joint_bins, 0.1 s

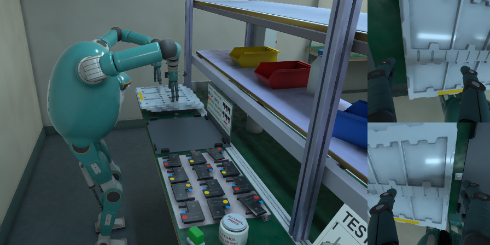R joints 113 33 -94 92 106 -61 168, 440 64 124, 2 19 -98, 2 -98 -19, 126, tips 0 -76 145, 12 74 146, -12 74 147. L joints 72 92 -63 116 -77 74 -50, 400 322 122, 2 -18 -98, 0 -98 18, 126, tips 0 75 145, 12 -74 146, -12 -74 146. Torso joints 474. Base. Camera 89 -1653 709, 22 89 -40, 97 -23 1

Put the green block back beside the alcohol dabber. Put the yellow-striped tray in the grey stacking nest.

128 127 128 127 128 128 128 255 128 128 128 128 128 128 128 128 128 128 128 128 128 128 128 128 255 128 128 128 128 128 128 128 128 128 128 128 128 128
